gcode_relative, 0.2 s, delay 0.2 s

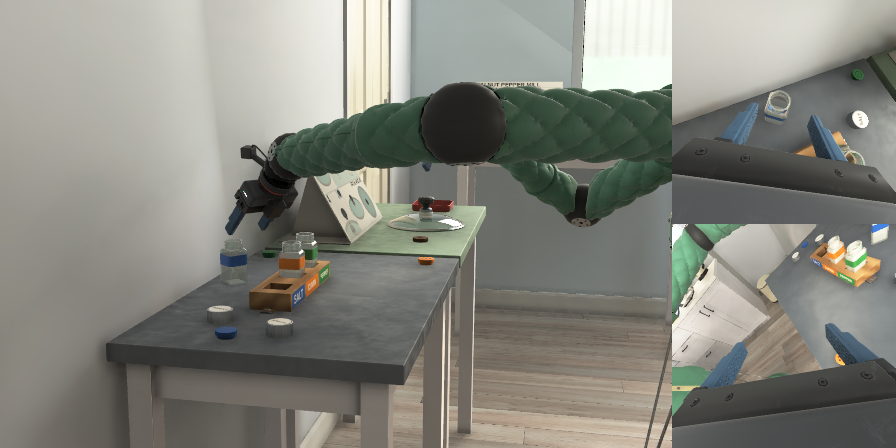R 650 -46 1006, -9 87 -49, 91 -13 -39, 110. L 965 314 887, 63 -29 -72, -43 -90 -1, 70. Camera 112 1831 1188, 39 -90 -17, -92 -40 -1

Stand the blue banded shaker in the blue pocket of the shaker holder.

T1 G91 G1 X0.0 Y-0.1 Z0.0
T2 G91 G1 X8.4 Y-1.3 Z-3.6 A0.0 B0.5 C-1.1 S70.3
